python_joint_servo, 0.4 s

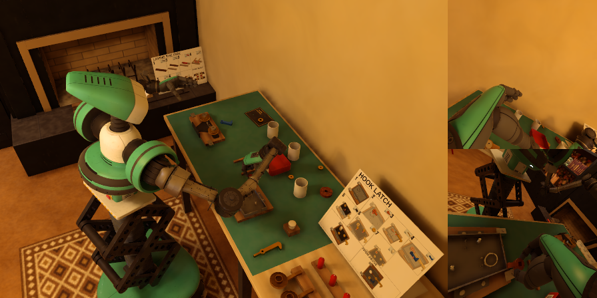R joints 55 57 -38 84 104 -106 -94, 456 -319 85, 1 0 -100, -45 89 0, 11, tips 15 29 124, 15 64 125, 6 45 63, -10 42 56, -22 41 51. L joints 17 28 7 137 63 -56 60, 470 114 322, 22 -94 -24, -96 -17 -23, 96, tips 15 12 123, 21 -106 124, 4 -106 125, -13 -107 122, -28 -104 102. Torso joints 230. Base. Camera -452 -1177 1389, 49 55 -68, 73 -68 -3
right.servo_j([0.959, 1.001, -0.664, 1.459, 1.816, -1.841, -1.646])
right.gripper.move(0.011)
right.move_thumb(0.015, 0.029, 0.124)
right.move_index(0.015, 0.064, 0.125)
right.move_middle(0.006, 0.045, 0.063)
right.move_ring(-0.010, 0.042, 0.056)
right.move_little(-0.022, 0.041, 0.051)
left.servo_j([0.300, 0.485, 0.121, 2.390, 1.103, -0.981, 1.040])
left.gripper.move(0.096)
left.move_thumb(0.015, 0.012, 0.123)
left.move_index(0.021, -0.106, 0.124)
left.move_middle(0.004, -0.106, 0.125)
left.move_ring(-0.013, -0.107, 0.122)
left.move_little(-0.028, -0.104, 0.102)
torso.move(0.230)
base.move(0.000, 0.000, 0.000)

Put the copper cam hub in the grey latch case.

right.servo_j([0.911, 1.126, -0.723, 1.544, 1.863, -1.915, -1.881])
right.gripper.move(0.000)
right.move_thumb(0.016, 0.044, 0.120)
right.move_index(0.017, 0.050, 0.121)
right.move_ring(-0.010, 0.042, 0.057)
right.move_little(-0.021, 0.041, 0.051)
left.servo_j([0.298, 0.484, 0.120, 2.387, 1.104, -0.978, 1.036])
torso.move(0.231)
